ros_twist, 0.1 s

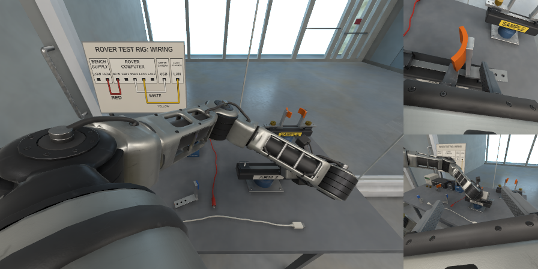R 400 -184 1150, 16 99 -7, 97 -14 20, 110. L 548 185 920, 50 65 -57, 79 -61 1, 36. Base. Head 52 38. Camera 93 68 1327, 49 62 -62, 79 -62 0

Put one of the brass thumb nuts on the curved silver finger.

right_twist: {linear: {x: 0.000, y: 0.000, z: 0.000}, angular: {x: 0.00, y: 0.00, z: 0.00}}
right_gripper: {position: 0.110}
left_twist: {linear: {x: -0.070, y: -0.089, z: 0.031}, angular: {x: 0.00, y: 0.00, z: 0.00}}
left_gripper: {position: 0.036}
cmd_vel: {linear: {x: 0.000, y: 0.000}, angular: {z: 0.00}}
head: {pan: 0.00, tilt: 0.00}
